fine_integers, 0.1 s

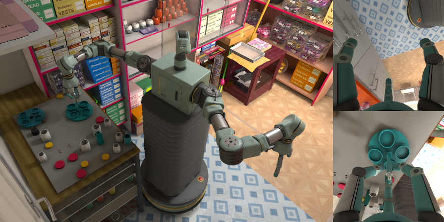R 364 -546 156, 0 1 -100, -95 30 1, 22, tips 0 -19 147, 17 9 146, -16 9 146. L 49 607 244, 0 0 -100, 0 -100 0, 142, tips 0 82 147, 71 -41 147, -71 -41 147. Base. Camera 949 682 1270, -55 -45 -70, -66 76 3
36365,-54645,15645,18526,-25368,-104,2189,0,-1907,14659,1668,938,14623,-1617,925,14637,4944,60691,24422,31406,2,-33,14210,0,8201,14656,7110,-4105,14652,-7110,-4105,14652,0,0,0

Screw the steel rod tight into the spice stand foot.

36347,-54641,15630,18505,-25385,-99,1334,0,-1407,14659,1268,738,14623,-1217,725,14637,4951,60670,24439,31401,0,-15,14210,0,8202,14656,7110,-4105,14652,-7110,-4106,14652,-8,-13,3
